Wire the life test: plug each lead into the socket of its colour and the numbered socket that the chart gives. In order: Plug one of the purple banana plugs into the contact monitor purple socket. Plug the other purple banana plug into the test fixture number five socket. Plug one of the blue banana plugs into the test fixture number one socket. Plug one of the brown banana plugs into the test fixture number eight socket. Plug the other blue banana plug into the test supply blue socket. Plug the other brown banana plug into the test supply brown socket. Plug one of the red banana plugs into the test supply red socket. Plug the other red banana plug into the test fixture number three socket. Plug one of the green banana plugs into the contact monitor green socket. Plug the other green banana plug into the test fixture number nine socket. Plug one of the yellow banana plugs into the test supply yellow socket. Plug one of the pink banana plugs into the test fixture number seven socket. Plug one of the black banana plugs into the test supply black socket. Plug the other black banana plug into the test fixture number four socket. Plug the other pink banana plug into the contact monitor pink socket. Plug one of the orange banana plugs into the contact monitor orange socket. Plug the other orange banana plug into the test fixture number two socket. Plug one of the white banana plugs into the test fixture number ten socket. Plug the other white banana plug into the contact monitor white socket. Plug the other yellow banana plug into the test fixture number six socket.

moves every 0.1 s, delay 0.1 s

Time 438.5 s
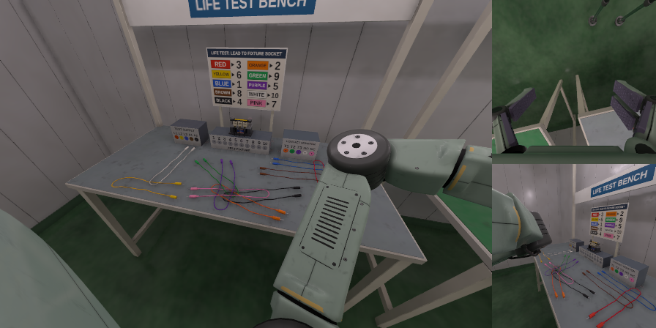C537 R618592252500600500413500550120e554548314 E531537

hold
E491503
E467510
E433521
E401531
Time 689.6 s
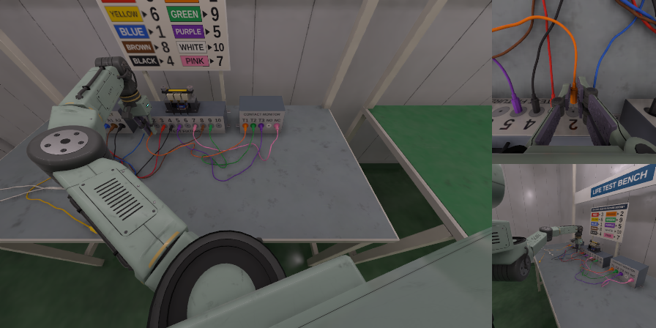C552 R399618385500600501400500499011e424560297 E482552

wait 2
R500500501
R501500503500498500500
R501501505500497500500
R501501506
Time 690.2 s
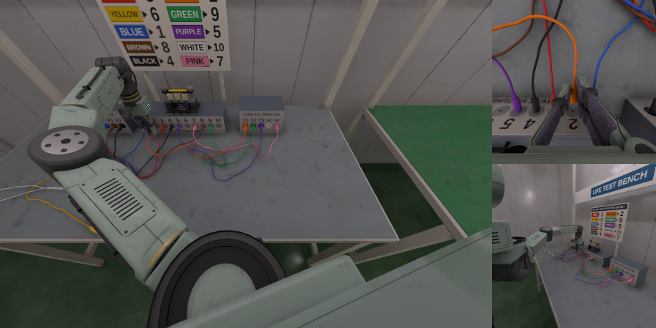C552 R399618386500600501400500498011e424561298 E482552

R500500506
R500500505
R500500506
R500500506
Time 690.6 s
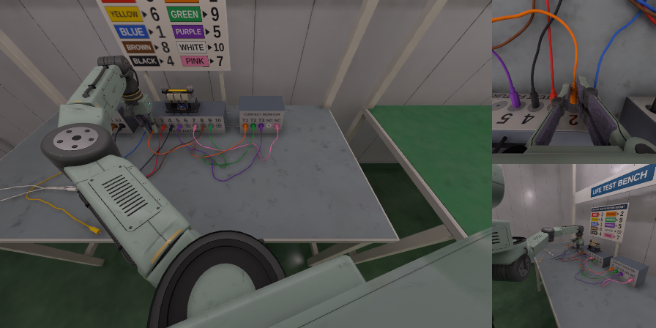C552 R399618388500600501400500497011e426561301 E482552

R500500507
R500500508
R500500508
R500500510
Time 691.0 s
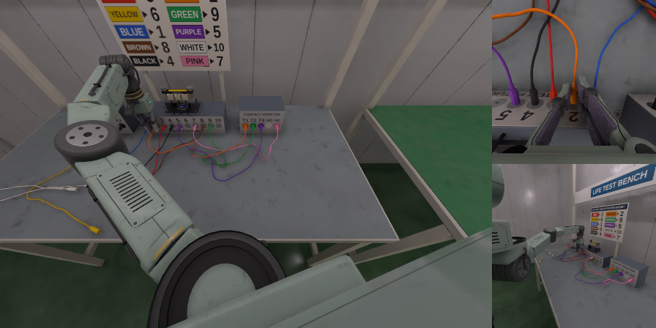C552 R399618390500600500400500497011e428562304 E482552

R500500511
R500501512
R500500512
R500500514
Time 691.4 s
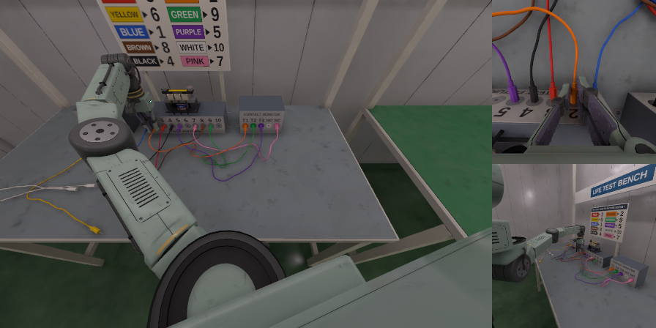C552 R399618391501600499400501497011e431564308 E482552

R500500515
R500502500501500500500
hold
hold
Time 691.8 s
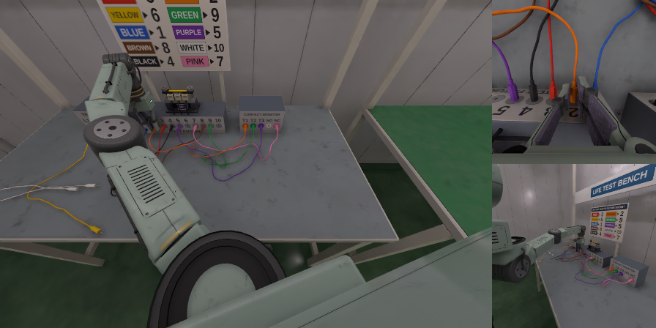C552 R399618391501600498400501497011e432564308 E482552

hold
R500501502
hold
R500501501
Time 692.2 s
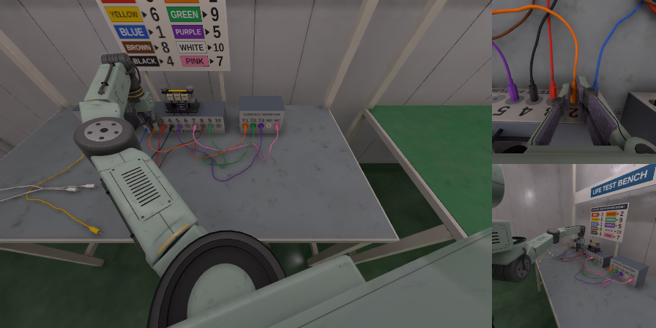C552 R399618391501600498400501497011e432564309 E482552

R500501500
hold
R500501499
hold
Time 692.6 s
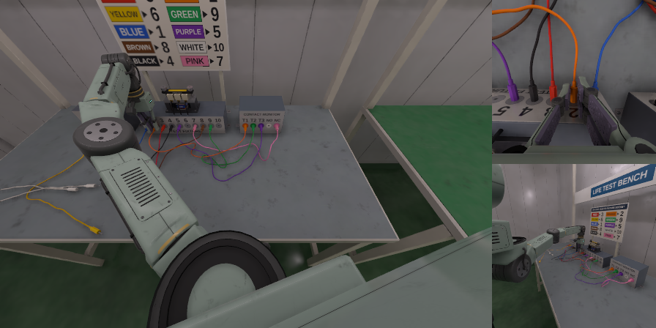C552 R399618391501600499400501497011e432564308 E482552

hold
R500501500499500500512
R500501500499500501500
hold
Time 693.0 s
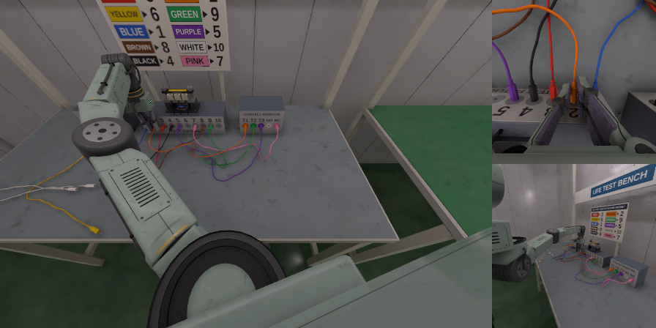C552 R399619391501600498400501497012e432564308 E482552

hold
hold
R500500501
hold
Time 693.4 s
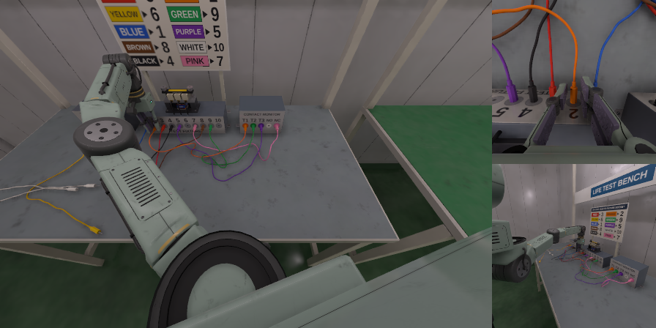C552 R399619391500600498400500497023e432564309 E482552

R500500500
hold
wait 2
R500493496
R499485489501501500513
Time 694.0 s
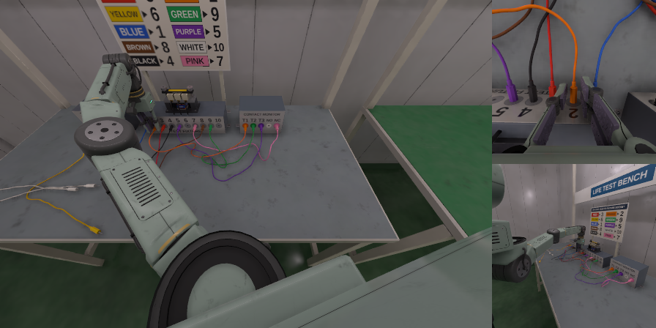C552 R399619391500600498400500497023e432564309 E482552

R495477479501505500500
R490475469501511499500
R481482463501520499500e476485460
R473493459500529499500e478491461
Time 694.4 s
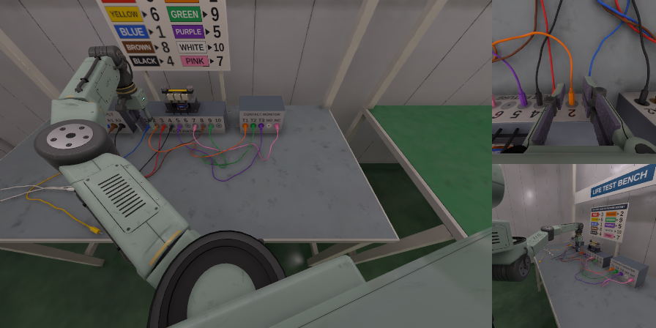C552 R397610383500600500400500505034e424558298 E482552

R469499458499534500500e480498463
R469501459500534500500e482500464
R467502457500535499500e484502464
R467501457499535499500e487504468
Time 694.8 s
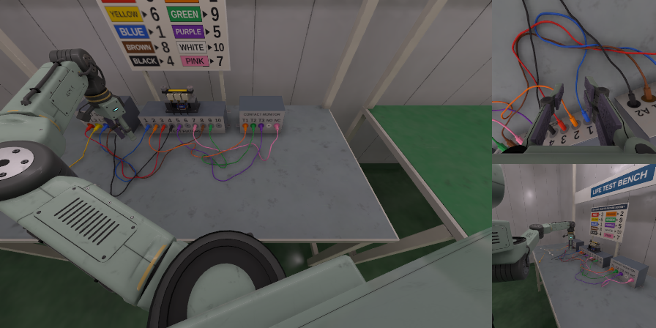C552 R383608363500600500416499555036e414556277 E482552

R468501458499535500500e489503469
R468502458500535500500e491501468
R467504456500534500500
R468507457499533500500
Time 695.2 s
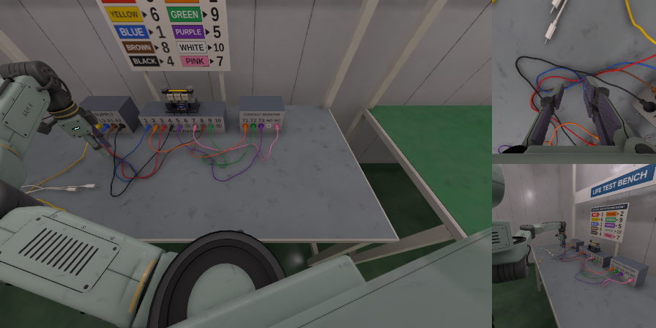C552 R370609345500600500454500589036e410558263 E482552

R468512458499529500500
R472516463500522500500
R478515472500515500500
R487511483500509500500e499504489
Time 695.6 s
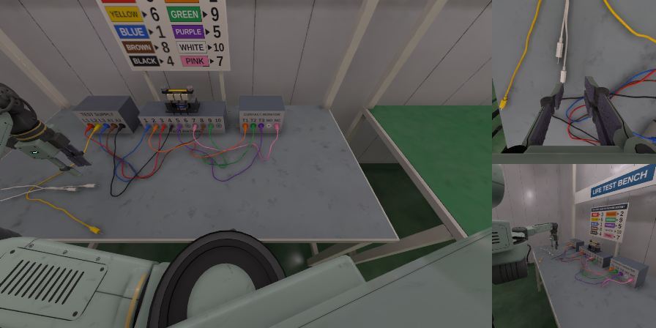C552 R358614329500600500488500599036e408561255 E482552

R494505493e500499496
R498502497
R500500500
hold
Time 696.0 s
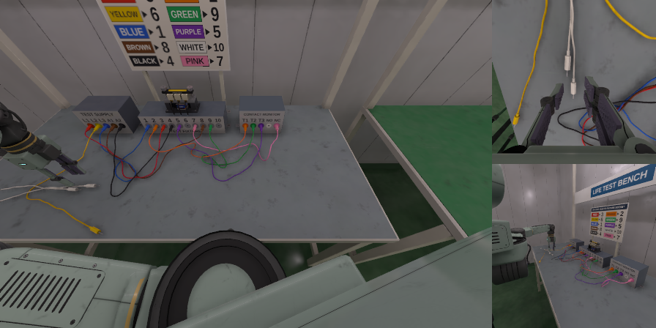C552 R354617325500600500496500600036e407562252 E482552

hold
R502505500500501500490
R504511500
R504520499500501500500
R504526499500501500500
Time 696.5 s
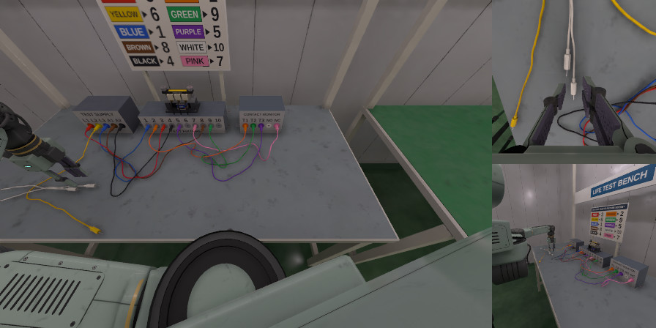C552 R355620325500600500497500600027e407564251 E482552

R503524500500501500500
R501515500500501500474
R500507500
R499503500
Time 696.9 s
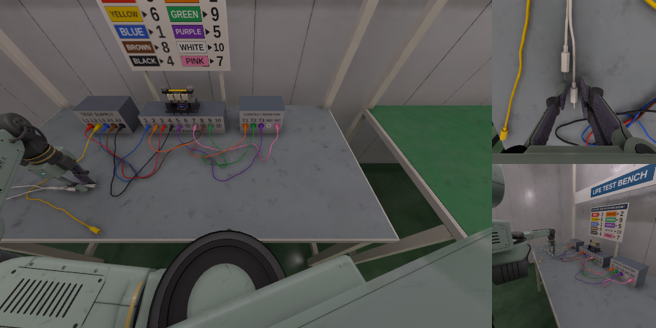C552 R356629325500600500498500600020e406568249 E482552

hold
hold
hold
R500492500e501492500
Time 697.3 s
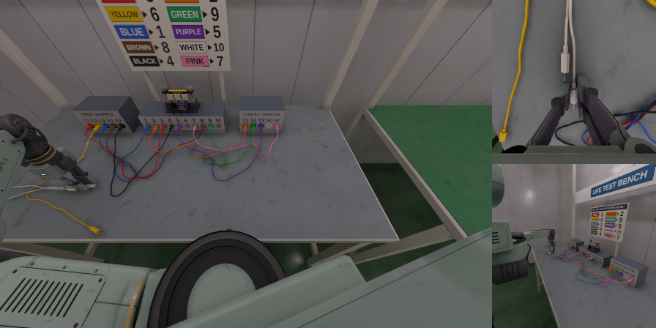C552 R356629325500600500498500600011e406569250 E482552

R502481500500499500500e502486499
R508466501500497500500e503481498
R518459504500494500500e504477496
R536464507500489500500
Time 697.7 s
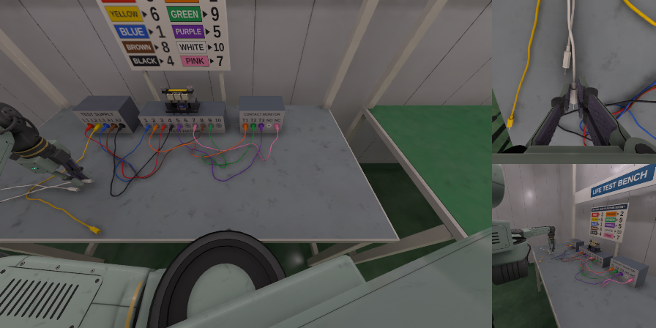C552 R359619325500600500495500600011e407564249 E482552

R552475510500485500500
R561485512499482499500e504485489
R563489513500481498500e504484494
R565490513500480499500e504485497
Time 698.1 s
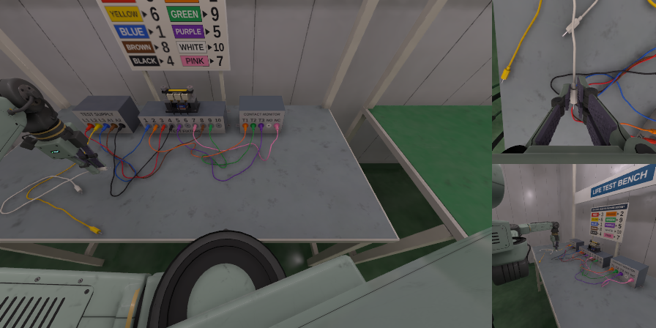C552 R381609330499600500473500596011e409556244 E482552

R564490512500480499500e504486501
R566491514500480499500e505484507
R564493516500480499500
R563495521500478499500e501498523
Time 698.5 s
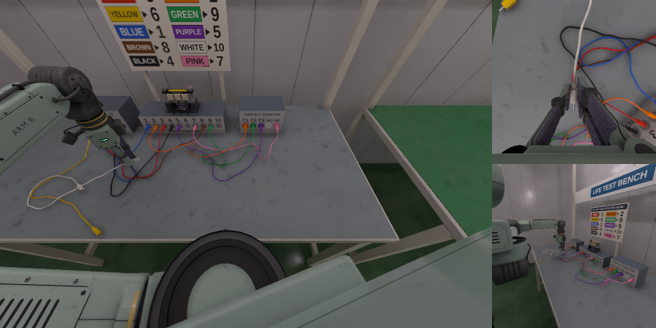C552 R408605335499600500446500584011e411549244 E482552

R559498526500477499500
R554503531500476499500
R553505535500475499500e504507545
R551506536501475499500e507507547
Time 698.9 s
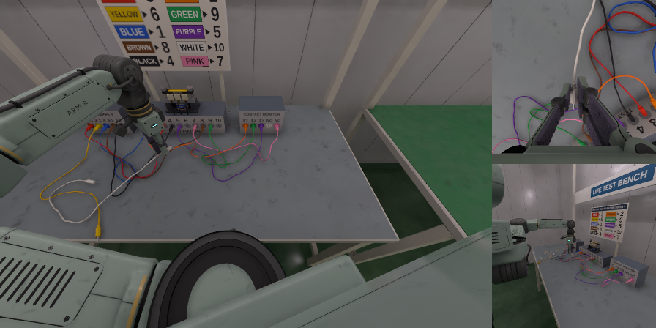C552 R432605347499600499421500561011e412547257 E482552

R551507538501474500500e513500548
R551506538501474500500e518495549
R550507538501475500500e517508549
R546509538501477500500e519513549
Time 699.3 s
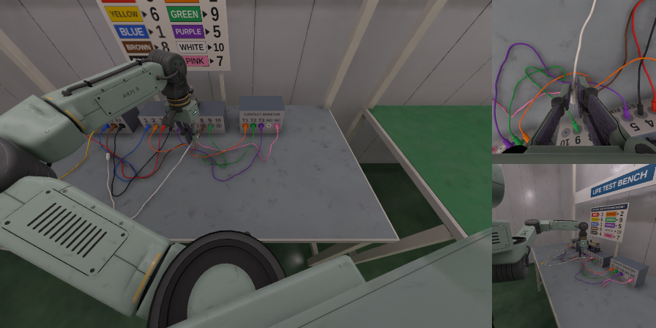C552 R454607363500600500404500528011e417548278 E482552

R539513537501480499500e522509544
R528517536501485499500
R517520533501491500500
R507519525501496500500
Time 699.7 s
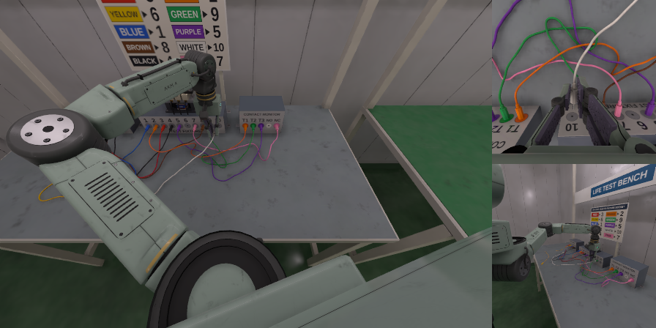C552 R470614380500600500400500501011e428553300 E482552

R502515518501498500500
R499507509
hold
hold
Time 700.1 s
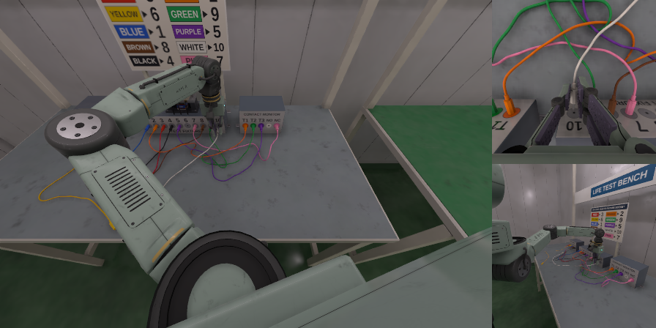C552 R470619385500600500400500499011e430556304 E482552

hold
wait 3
R500499503500499500500
R500499505500498500500
R501499506
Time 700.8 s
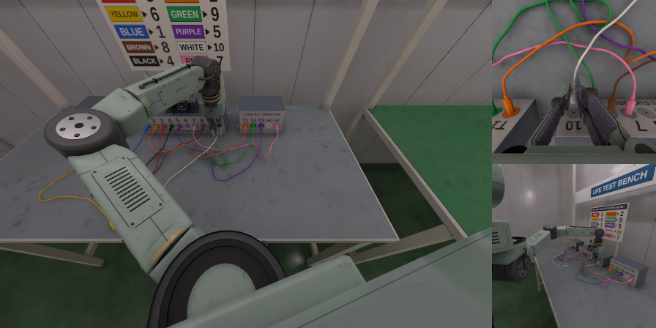C552 R470618385500600500400500499011e430556304 E482552

R500500506
R500500506
R500500506
R500500506
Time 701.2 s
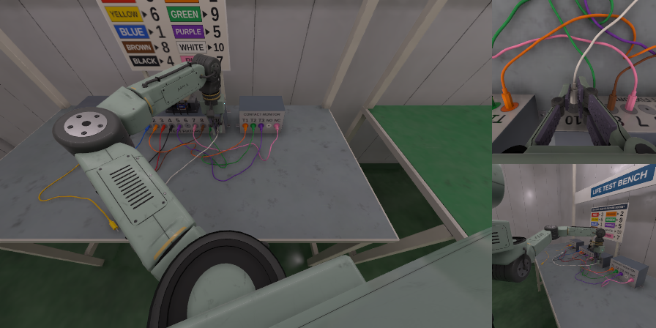C552 R470618388500600500400500498011e432557306 E482552

R500500507
R500500508
R500500508
R500500509
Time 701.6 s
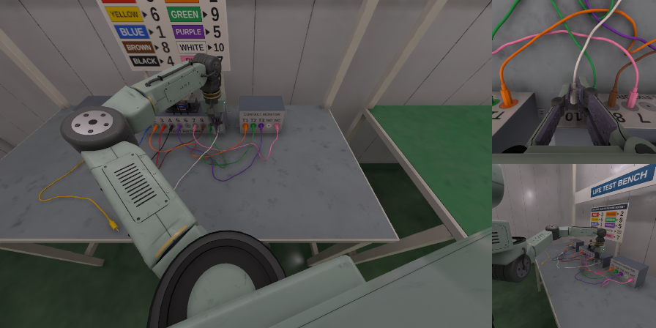C552 R470618390500600499400500498011e433558308 E482552

R500500511
R500501512e505498504
R500500512
R500500513
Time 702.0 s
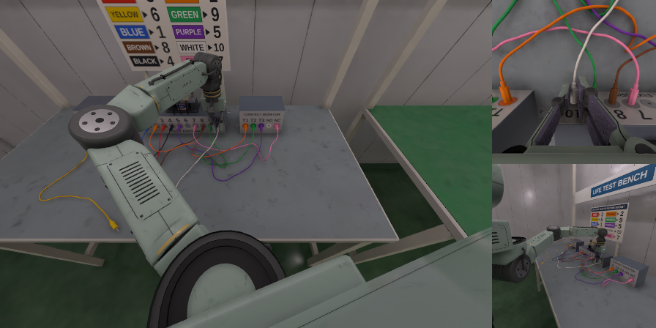C552 R470618391500600498400500498011e435557310 E482552

R500500514
R500501501501500500500
R500501501503500500500
hold
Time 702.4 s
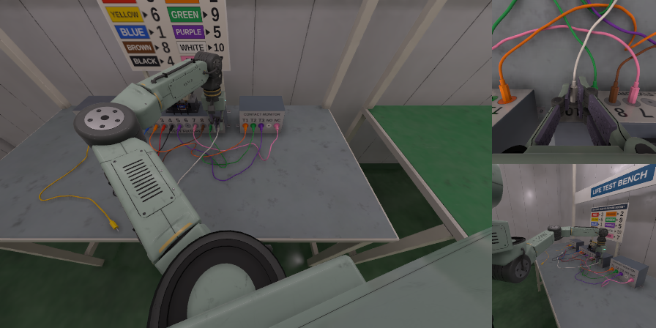C552 R470618392500600497400500498011e435557310 E482552

hold
hold
hold
R500500501502500500500
R500500500
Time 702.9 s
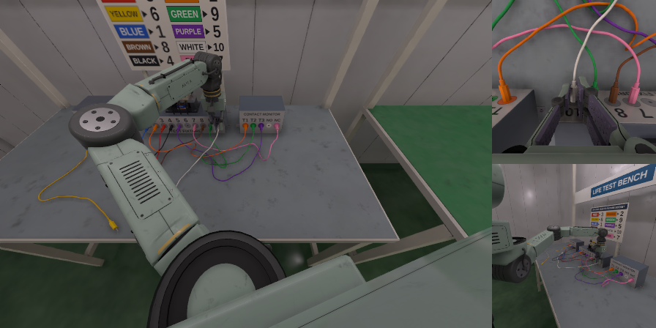C552 R470618392500600499400500498011e435557310 E482552

hold
hold
R500500501501500500512
hold
hold
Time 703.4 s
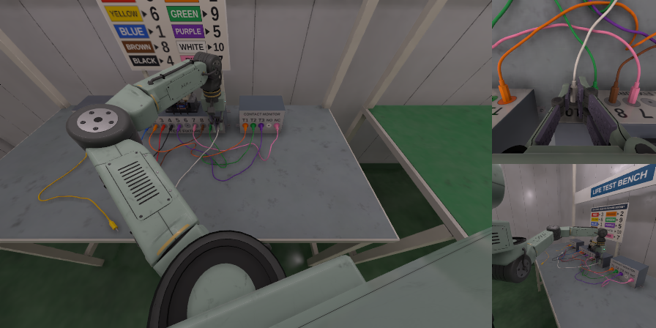C552 R470618392500600500400500498011e434557309 E482552

hold
hold
hold
hold
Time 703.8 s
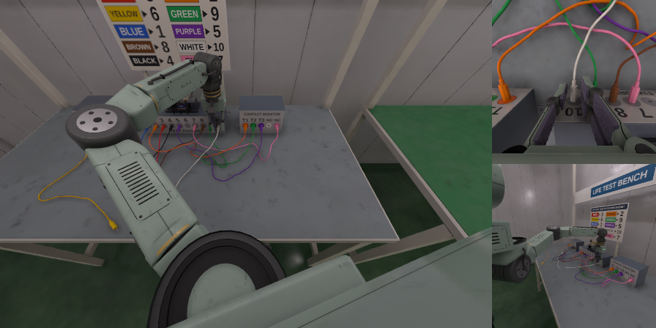C552 R470618392500600500400500498024e434557309 E482552

hold
R500492495
R498484488500500500513
R491476477500498500500
R482475466500497500500e479482468
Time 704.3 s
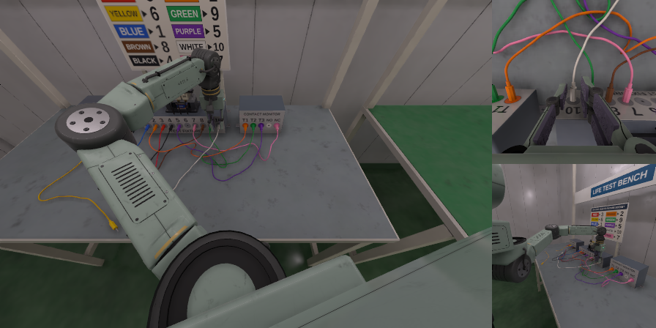C552 R470614388500600501400500498026e433555307 E482552

R467481459500495499500e472484456
R455490456499493499500e470491450
R448495453499491499500e471495445
R448497453499491500500e475497444
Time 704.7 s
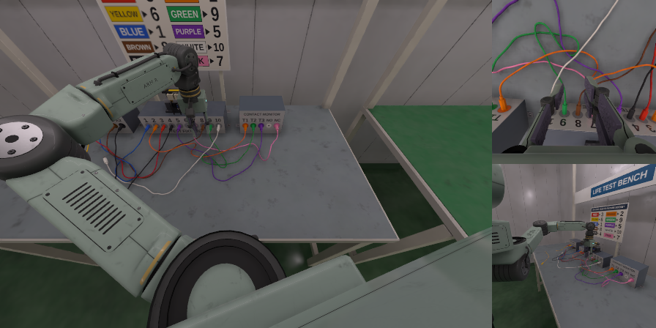C552 R455607371500600501401500489036e422550289 E482552

R448497453499491500500e479499444
R448497453499491500500e484498444
R447497452499491500500e488499444
R447496453499492500500e492500446
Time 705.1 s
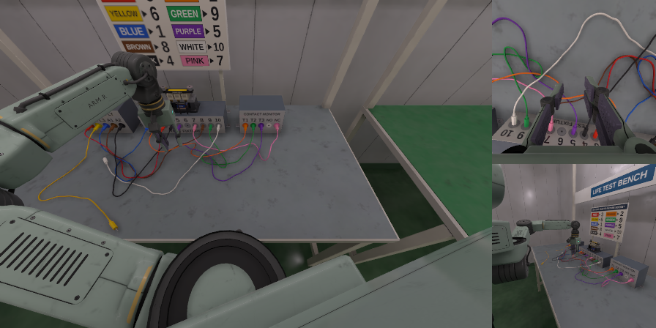C552 R433605351500600501403500476036e413548265 E482552

R448496453499492500500e495502448
R448497453499491500500e498503451
R451497456500491500500e501502457
R455497461500492500500e503502463
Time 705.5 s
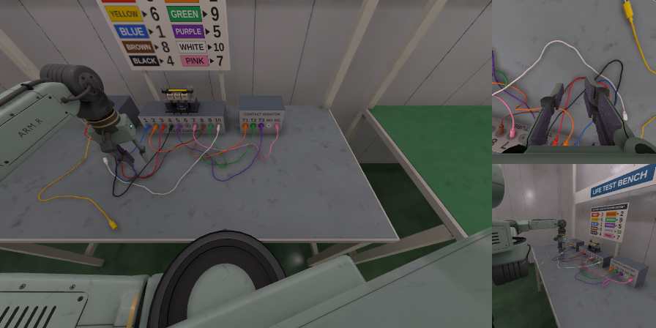C552 R411604331500600501407501464036e411549243 E482552

R468498471499495500500e503501475
R480499482499497500500
R491499492
hold
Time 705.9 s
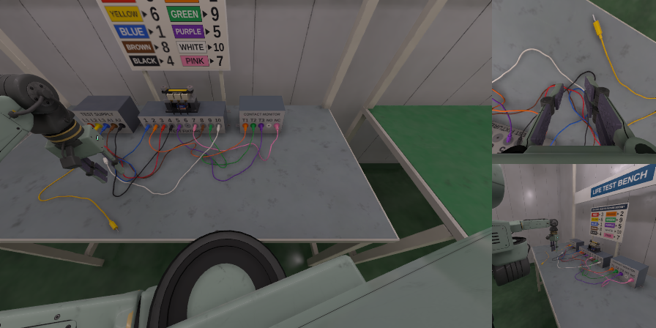C552 R398603320501600501410501457036e412550231 E482552

hold
hold
hold
R495502504500499501500
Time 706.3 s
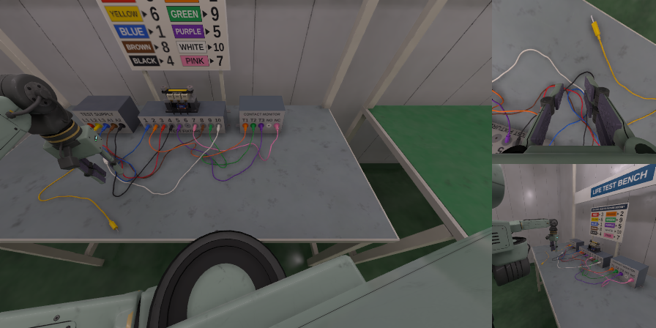C552 R398603320500600501410501457036e412550230 E482552

R489503510500497501500
R478505519500495500500
R469507526500493500500e495505531
R462510531500491500500e496505539
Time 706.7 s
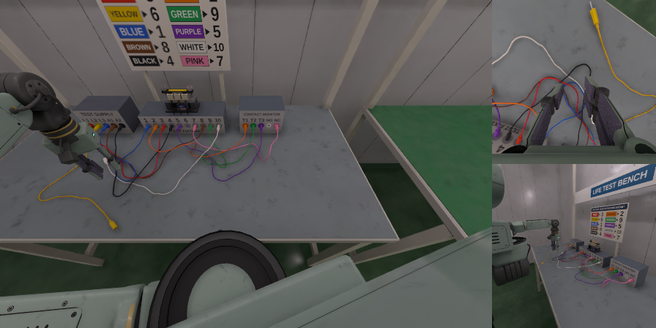C552 R391604325500600500412500453036e411551235 E482552

R457511536500490500500
R456514537500489501500
R457517536500488501500
R461518533501487501500
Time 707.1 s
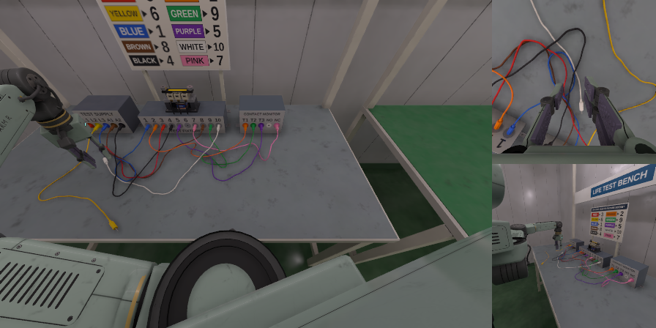C552 R373609340501600500420501440036e409555255 E482552

R468518527501489501500
R477514519500492502500
R486510511500495502500
R493505506
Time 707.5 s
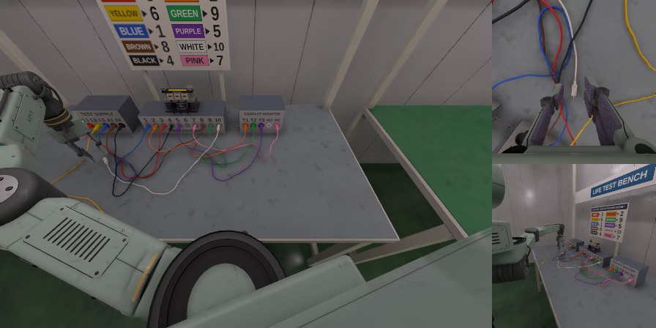C552 R361616350501600500430500429036e412563277 E482552

R497501502501499501500e501497501
hold
hold
hold
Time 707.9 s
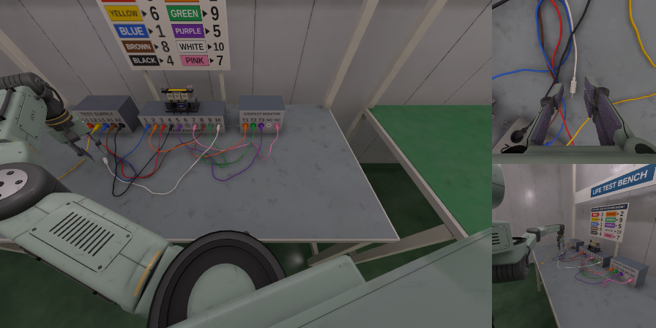C552 R360616351500600500431500428036e413562277 E482552

hold
R499505501500502500485
R498511502500505500500
R497520503500507500500
R497526503500507500500
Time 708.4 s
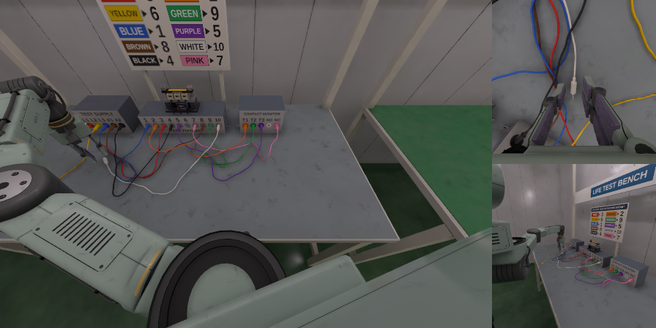C552 R360620351500600501427500431025e413564278 E482552

R499524502
R500517501
R500507500
R500501500500500500479
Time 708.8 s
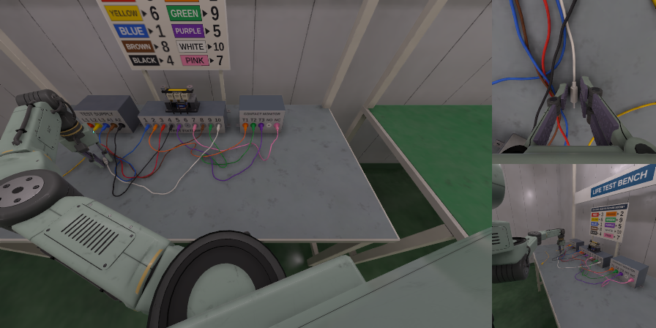C552 R359628352500600500424500435021e412569278 E482552

R500500500
hold
hold
hold
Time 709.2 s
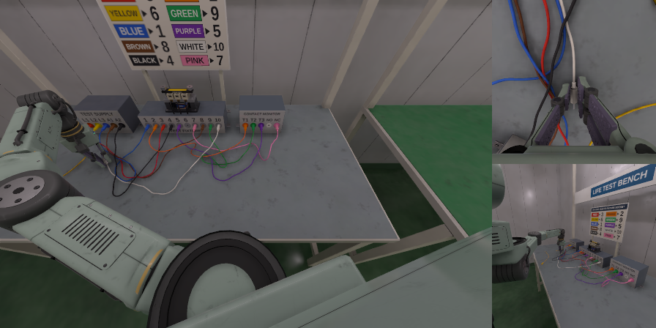C552 R359628352500600500424500435012e412569278 E482552

hold
hold
R500492500
R500481499
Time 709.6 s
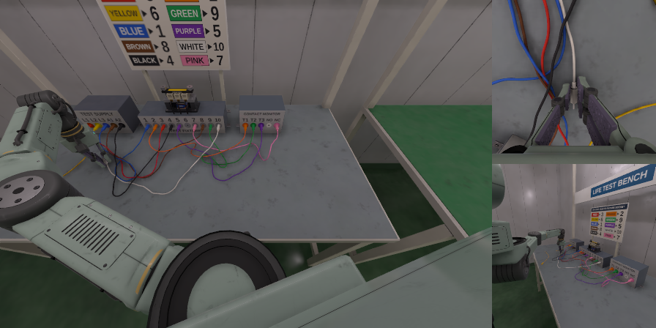C552 R359628352500600500424500435011e412569278 E482552

R504466494500501500500e500478492
R508456486499502500500
R516455471500504500500
R525463457500507499500
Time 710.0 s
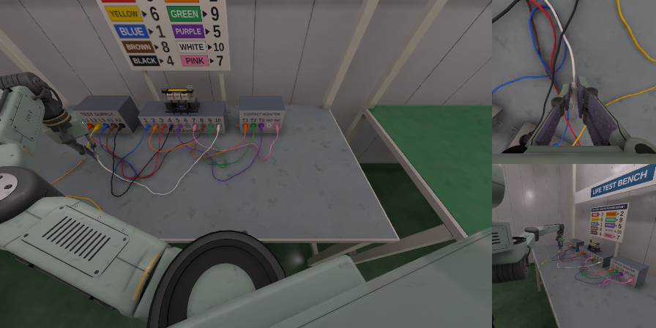C552 R363611346499600500422500437011e411559269 E482552

R529469448500508499500e494477431
R531473447499508499500e501479436
R532475445499508498500e505482439
R533475445499509498500e510484440
